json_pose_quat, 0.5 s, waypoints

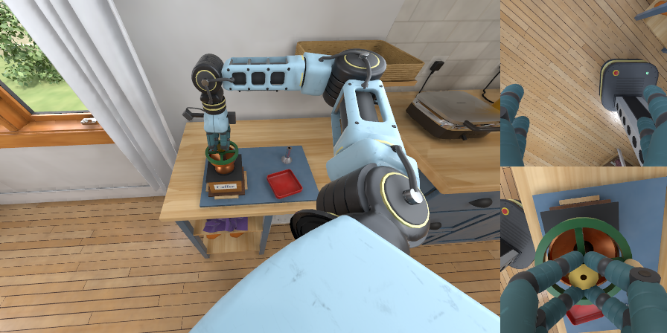R 461 -288 990, 0 0 -100, 66 -75 0, 0, tips 19 -8 130, 19 8 130, -19 7 130, -19 -6 129. L 328 373 1045, 0 0 -100, 0 -100 0, 112, tips 19 66 131, 19 -66 131, -19 -66 131, -19 66 131. Base. Head -46 50. Camera 106 -55 1377, 45 -46 -76, -72 -70 0
{"right": {"position": [0.461, -0.288, 0.990], "rotation": [0.001, -0.936, -0.352, -0.002], "gripper": 0.000, "thumb": [0.019, -0.008, 0.130], "index": [0.019, 0.008, 0.130], "middle": [-0.019, 0.007, 0.130], "ring": [-0.019, -0.006, 0.129]}, "left": {"position": [0.328, 0.373, 1.045], "rotation": [0.000, 1.000, 0.000, -0.001], "gripper": 0.112, "thumb": [0.019, 0.066, 0.131], "index": [0.019, -0.066, 0.131], "middle": [-0.019, -0.066, 0.131], "ring": [-0.019, 0.066, 0.131]}, "base": [0.000, 0.000, 0.000], "head": [-0.800, 0.867]}

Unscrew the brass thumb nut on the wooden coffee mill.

{"right": {"position": [0.462, -0.288, 0.991], "rotation": [0.001, -0.525, -0.851, -0.001], "thumb": [0.018, 0.000, 0.126], "index": [0.019, -0.005, 0.123], "middle": [-0.019, -0.005, 0.124], "ring": [-0.019, 0.006, 0.123]}, "left": {"position": [0.327, 0.374, 1.045], "rotation": [0.000, 1.000, 0.000, 0.000]}}
